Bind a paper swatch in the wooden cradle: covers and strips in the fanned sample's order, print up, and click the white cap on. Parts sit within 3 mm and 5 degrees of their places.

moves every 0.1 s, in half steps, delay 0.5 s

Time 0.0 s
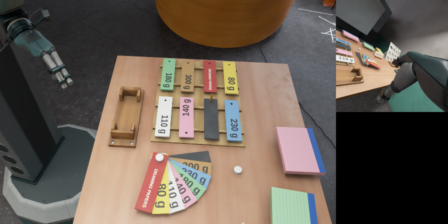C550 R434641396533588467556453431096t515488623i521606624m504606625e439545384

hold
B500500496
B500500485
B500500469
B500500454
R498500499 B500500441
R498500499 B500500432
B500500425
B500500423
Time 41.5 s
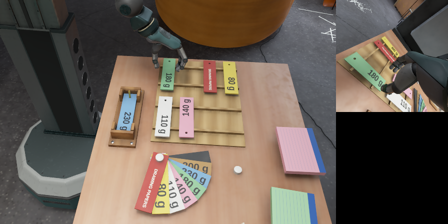C550 R504668443497599487600502495053t515513625i521581626m504581626e450531451

hold
hold
hold
R500530503
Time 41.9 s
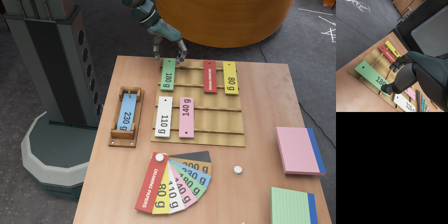C550 R504668452497599487600502492053t515513625i521581626m504581626e450531463

R502562504500498500500
R500574506
R500564503
R499548502
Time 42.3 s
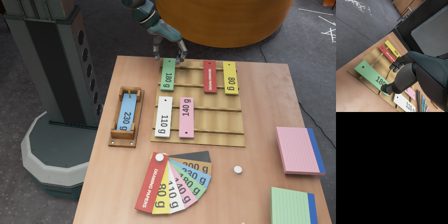C550 R504668451497599488600502492053t515513625i521581626m504581626e450531463

R498534499
R500518500
hold
hold
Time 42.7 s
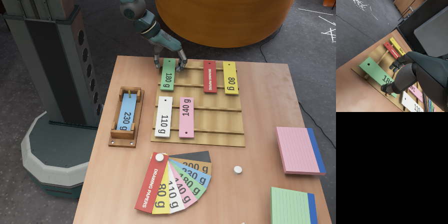C550 R504680452496599488600503493053t515513625i521581626m504581626e454540462

hold
hold
Rt500506500i500494500m500493500
Rt500512500i500488500m500487500
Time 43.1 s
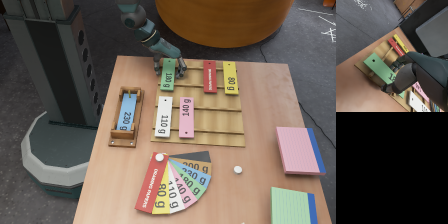C550 R504686452497599488600503493053t515513625i521581626m504581626e456547462

Rt500512500i500488500
Rt500505500i500494500m500497500
Rt500506499i500497499m500498499
Rt501513497i499494498m500497498
R499496502t501519495i499490497m500494497
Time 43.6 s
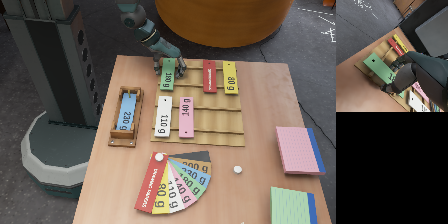C550 R504686452497599488600503493051t515513625i521580626m504579626e456547462

R500472500t501518496
R496444499t501518496i500488497m501492498
R470430492500502500500
R436432485499504502500
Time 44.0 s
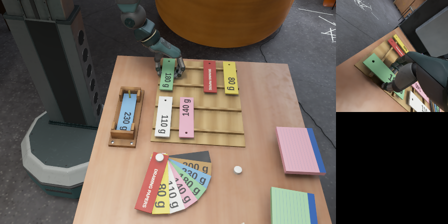C550 R504686452497599488600502493040t515517625i521573626m504573626e456547462

R410454478499506502500
R399478476497508500500
R409492477497508500500
R429496481499508502500
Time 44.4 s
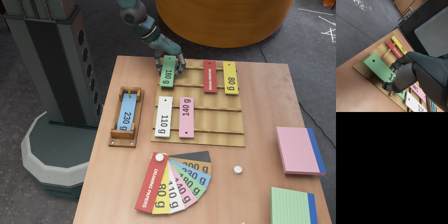C550 R504680452497599487600502493039t515519624i521573625m504573625e454542462

R459498489
R484500494
hold
hold
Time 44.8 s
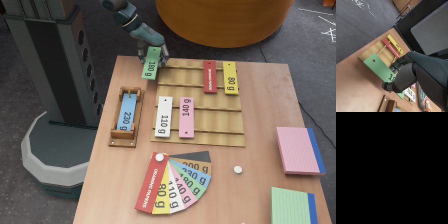C550 R488670448496599486599502489039t515519624i521572625m504573626e449530459

B501500501
B508500502
B521500505
B536500508
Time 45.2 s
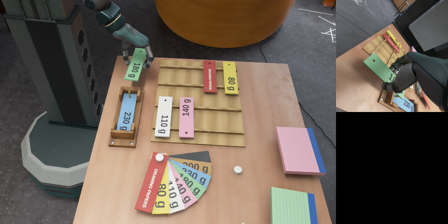C550 R478670446495599486599503486039t515519624i521572625m504573626e447529456

B549501512
B558501514
B562501515
B562501514
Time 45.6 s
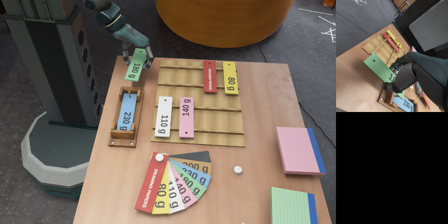C550 R478670445495599486599503486039t516519624i521572625m504573626e447529455

B558501513
B550501511
B539500508
B524500505
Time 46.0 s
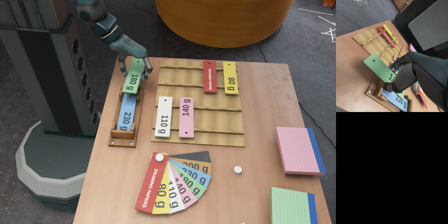C550 R477670430495599486599503489039t516519624i521572625m504573626e446529439

hold
hold
hold
hold
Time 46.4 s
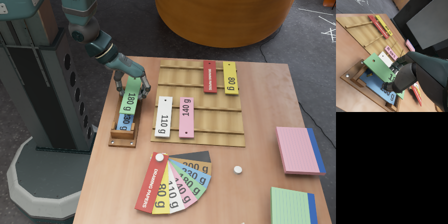C550 R477670410496599486600503492039t515519624i521572625m504573626e445529418

hold
hold
hold
hold
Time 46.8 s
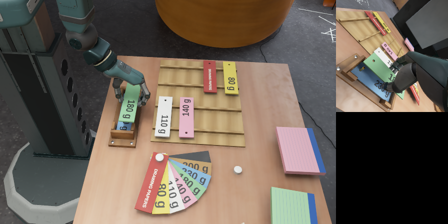C550 R477670405496599485600503493039t516519624i521572625m504573626e445529412

hold
R484508500497498500500
R472516502
R475520502497498500500
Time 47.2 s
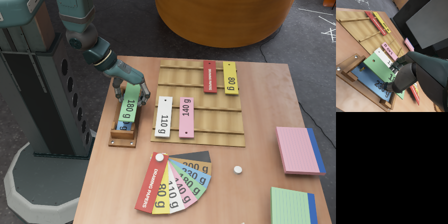C550 R477670405496599485600503493039t516519624i521572625m504573626e445529413

R487520502
R497518500
R500516500
R498514499
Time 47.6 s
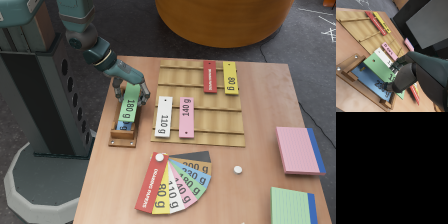C550 R476670405496599485600503494039t515519624i521572625m504573626e445529412

R500514500
hold
hold
hold
